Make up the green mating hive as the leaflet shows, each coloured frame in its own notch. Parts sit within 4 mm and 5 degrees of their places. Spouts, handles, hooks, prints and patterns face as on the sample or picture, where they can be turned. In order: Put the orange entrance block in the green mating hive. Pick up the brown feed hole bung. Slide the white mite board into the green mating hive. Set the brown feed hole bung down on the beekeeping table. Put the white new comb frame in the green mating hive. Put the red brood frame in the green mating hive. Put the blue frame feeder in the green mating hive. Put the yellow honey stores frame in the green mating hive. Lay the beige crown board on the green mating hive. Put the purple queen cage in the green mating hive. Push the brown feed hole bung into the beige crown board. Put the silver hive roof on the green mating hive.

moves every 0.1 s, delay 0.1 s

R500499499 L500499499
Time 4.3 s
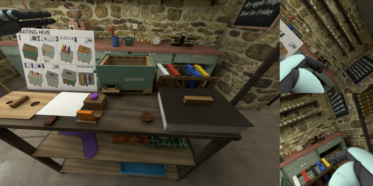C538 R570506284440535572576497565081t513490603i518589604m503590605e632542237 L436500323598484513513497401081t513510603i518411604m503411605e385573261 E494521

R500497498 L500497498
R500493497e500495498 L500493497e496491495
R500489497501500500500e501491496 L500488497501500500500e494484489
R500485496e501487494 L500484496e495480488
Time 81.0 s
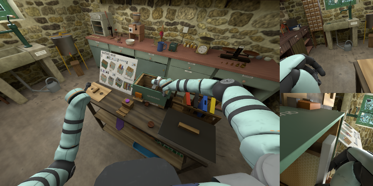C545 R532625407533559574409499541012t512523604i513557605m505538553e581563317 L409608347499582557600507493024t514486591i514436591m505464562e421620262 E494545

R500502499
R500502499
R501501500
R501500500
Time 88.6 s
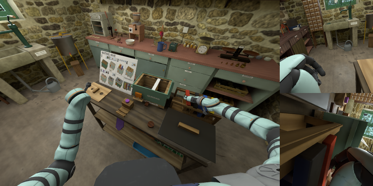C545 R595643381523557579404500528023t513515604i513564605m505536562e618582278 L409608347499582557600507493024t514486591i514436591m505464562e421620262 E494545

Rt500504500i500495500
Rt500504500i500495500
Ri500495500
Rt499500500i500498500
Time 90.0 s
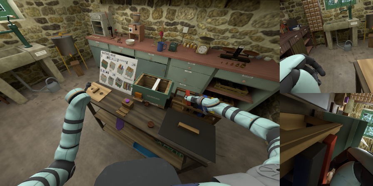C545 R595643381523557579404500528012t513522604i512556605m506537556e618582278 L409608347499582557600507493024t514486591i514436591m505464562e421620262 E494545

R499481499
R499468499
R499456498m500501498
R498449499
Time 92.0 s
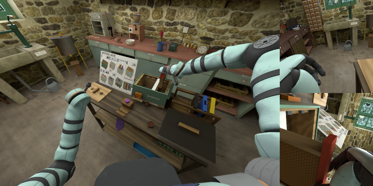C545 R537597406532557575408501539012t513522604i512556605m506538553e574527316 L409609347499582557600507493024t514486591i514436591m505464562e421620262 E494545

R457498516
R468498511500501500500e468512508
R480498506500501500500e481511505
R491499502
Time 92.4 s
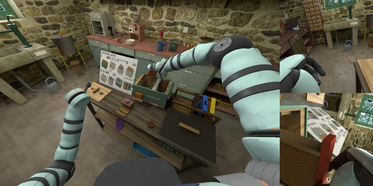C545 R521596413535557574409501542012t513522604i512556605m506538553e560529319 L409609347499582557600506493024t514486591i514436591m505464562e422620261 E494545

hold
hold
hold
hold
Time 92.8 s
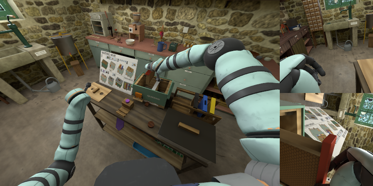C545 R519597414535557574409501542012t513522604i513556605m506538553e559530320 L409608347499582557600507493024t514486591i514436591m505464562e421620262 E494545

hold
R501499498
R502499498
hold
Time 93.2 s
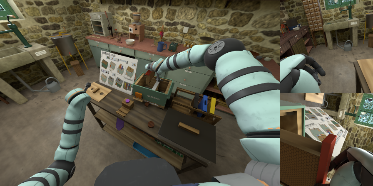C545 R520597413535557574409501542012t513522604i513556605m506538553e559530320 L409609347499582557600506493024t514486591i514436591m505464562e421620261 E494545

hold
hold
R501504498
R501511498501499500500
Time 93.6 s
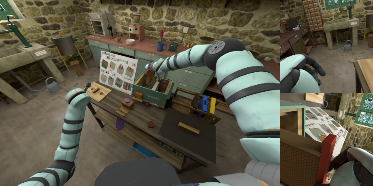C545 R520598413535557574409501542012t513522604i513556605m506538553e560531320 L409608347499582557600507493024t514486591i514436591m505464562e421620262 E494545

R501519498
R502526498500499501500
R501531499
R500532499499500501500
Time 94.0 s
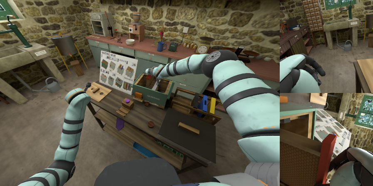C545 R520610413534557575409500541012t513522604i513556605m506538553e562542322 L409609347499582557600507493024t514486591i514436591m505464562e421620262 E494545

R500533498
R500531497499500500500
R500523497499500501500
R500514498499500501500
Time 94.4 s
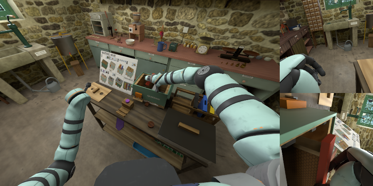C545 R520622413533559574409501541012t513522604i513556605m506538553e561552322 L409609347499582557600507493024t514486591i514436591m505464562e421620261 E494545

R500507498
hold
hold
hold
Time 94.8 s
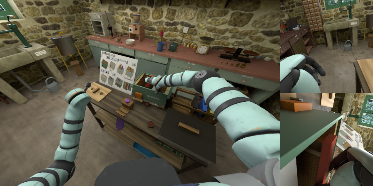C545 R520626413533560573409500541012t513522604i513556605m506538553e560556322 L409608347499582557600507493024t514486591i514436591m505464562e421620261 E494545

hold
R500498499499499500500
R500499499
R500501499
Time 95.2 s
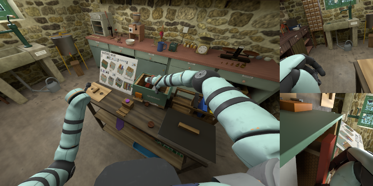C545 R520626413532560573408501540012t513522604i513556605m506538553e560556322 L409609347499582557600507493024t514486591i514436591m505464562e421620261 E494545

R501502498
R501501499
R501500500
R501500500
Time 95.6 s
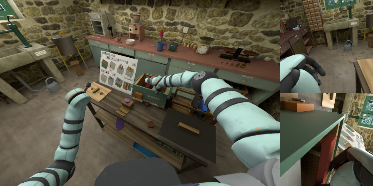C545 R520627414532560573408501540012t513522604i513556605m506538553e560558322 L409609347499582557600507493024t514486591i514436591m505464562e421620261 E494545

R501502499
R500504498501500500500
R500504497502500499500
R500504497502500499500t501525490i504474489
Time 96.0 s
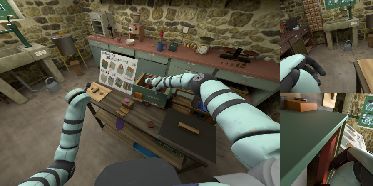C545 R520630413533559574408501540012t513522604i513556605m506538553e560560321 L409609347499582557600507493024t514486591i514436591m505464562e421620261 E494545

R500504498
R500502498501500500500
hold
Rt504524491
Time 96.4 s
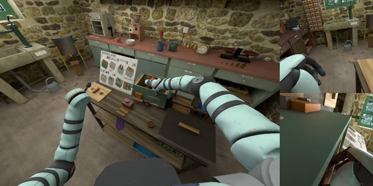C545 R520631414533558574409500541011t510524603i517557606m506538553e560562321 L409609347499582557600506493024t514486591i514436591m505464562e421620262 E494545

hold
Rt505523492
R501494499
R501489499t506524491i500473488e498489502
R500486498
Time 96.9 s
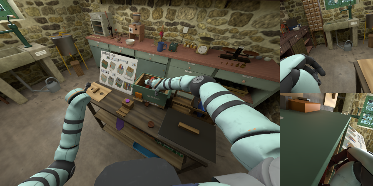C545 R520629414533558574409500541012t512523604i517556606m506538553e560560321 L409609347499582557600507493024t514486591i514436591m505464562e421620262 E494545

R500486498
R500491498
R500495498
Rt505525491
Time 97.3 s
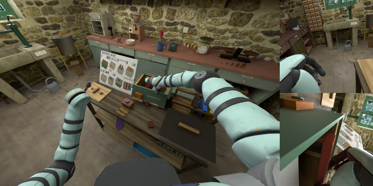C545 R520626413533558574408500540012t513523604i516556606m506538553e560556322 L409609347499582557600507493024t514486591i514436591m505464562e421620261 E494545

hold
hold
R500498499500501501500
R500498499501502503500
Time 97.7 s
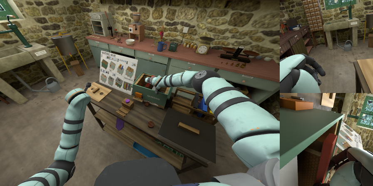C545 R520626413533558574409500540012t515522604i515556605m506538553e560556322 L409609347499582557600507493024t514486591i514436591m505464562e421620261 E494545

R500498498502502504500
R500497498502502504500
hold
hold
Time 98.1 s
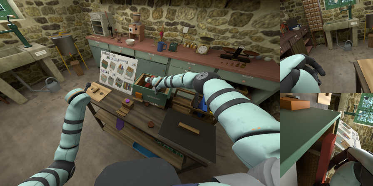C545 R520625413532559574410494543012t515522604i515556605m506538553e562558321 L409609347499582557600507493024t514486591i514436591m505464562e421620261 E494545

R501499498501499500500
R502499498501498500500
R501500499
R501501499
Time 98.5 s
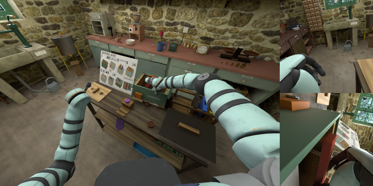C545 R520626413531558575409494542012t515522604i515556605m506538553e563559321 L409609347499582557600506493024t514486591i514436591m505464562e421620261 E494545

R501501499
R501500500
R500501499
R500503499501500500500
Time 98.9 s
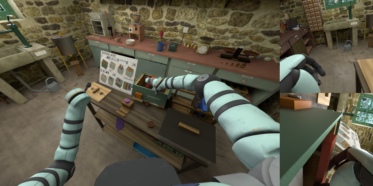C545 R520627414531558575409494542012t515522604i515556605m506538553e563561321 L409609347499582557600507493024t514486591i514436591m505464562e421620261 E494545

R500503498502500499500
R500504497502500499500
R500505497502500499500
R500504498502500499500
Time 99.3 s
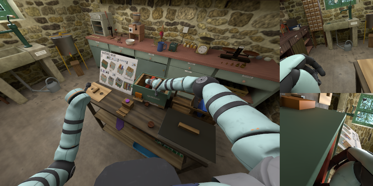C545 R520630413531556577409494541012t515522604i515556605m506538553e563564320 L409609347499582557600507493024t514486591i514436591m505464562e421620261 E494545

hold
R500499499
hold
hold
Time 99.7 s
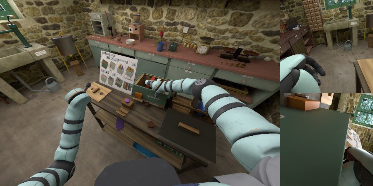C545 R520631414532555577409494541012t515522604i515556605m506538553e562565320 L409609347499582557600507493024t514486591i514436591m505464562e421620261 E494545

Rt503520494i501479492
Rt501507498i500493498
R501499498t500499500i500501500
Ri501501500
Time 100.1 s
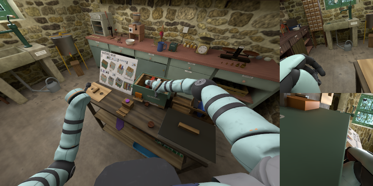C545 R520631414532555577409494541014t515522604i515557605m506538553e563566320 L409609347499582557600507493024t514486591i514436591m505464562e421620261 E494545

Rt500498500i501501500
R500498499t500498500i500502500
Rt500495500i500504500m500500502
Rt499496500i498504500m500499505
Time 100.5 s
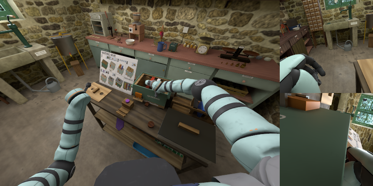C545 R520631414532555577409494541017t515519604i515560606m506538553e562566320 L409609347499582557600507493024t514486591i514436591m505464562e421620262 E494545

Ri498502500m500498506
Rt498499500m500499506
Ri499500500m500500505
hold
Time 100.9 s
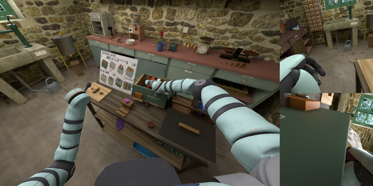C545 R520631414532555577409494541021t514516604i514562606m506536559e562566320 L409609347499582557600507493024t514486591i514436591m505464562e421620262 E494545

R501497499
R501493499
R500488498m500500501
R500481498
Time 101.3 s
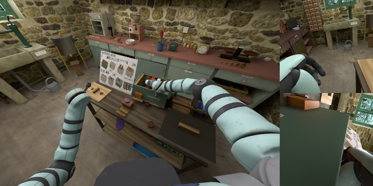C545 R521629414532555577409494541022t513516604i513562606m506536562e563563321 L409609347499582557600507493024t514486591i514436591m505464562e421620262 E494545

R500475498
R500478498
R500484499
R500491499
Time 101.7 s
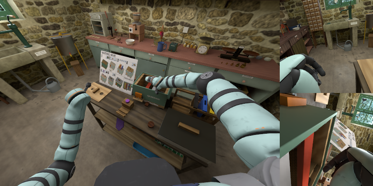C545 R520621414532555577409494541022t513516604i513562606m506536562e565556321 L409609347499582557600507493024t514486591i514436591m505464562e421620262 E494545

R500497499
hold
hold
R502491498i500499499
